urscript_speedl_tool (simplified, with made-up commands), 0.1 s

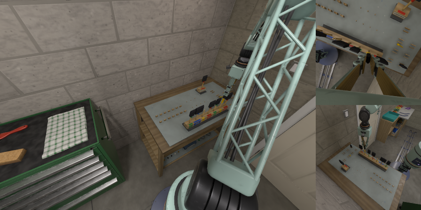R 571 613 774, -2 100 -1, 72 2 69, 16. Base. Camera 860, 0 70 72, 100 0 0

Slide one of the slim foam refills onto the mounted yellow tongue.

speedl(in_tool([0.002, 0.002, 0.018, 0.02, 0.01, -0.55]), a=5)
rq_move(255)
set_base([0.000, 0.000, 0.00])
